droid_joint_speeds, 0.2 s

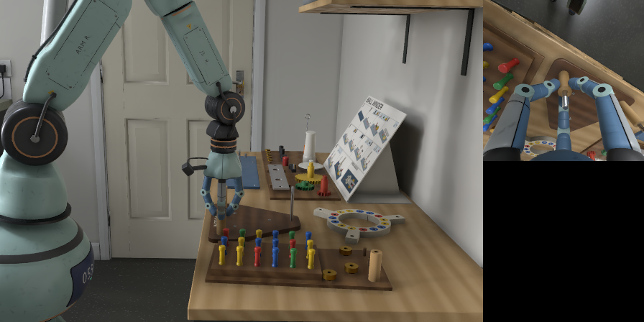R joints -20 17 126 -4 29 -65, 334 138 69, -2 2 -100, 2 100 2, 16, tips 0 -15 147, 15 8 147, -14 9 146. Torso joints 243. Base. Camera 350 -990 485, 2 97 -25, 100 -2 2

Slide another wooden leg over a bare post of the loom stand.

[0.00, -0.07, -0.01, 0.01, 0.08, -0.01, 0.84, 0.000, -0.029, 0.005, 0.030, 0.019, 0.006, -0.028, 0.016, 0.006, 0.000, 0.000, 0.000, 0.00]
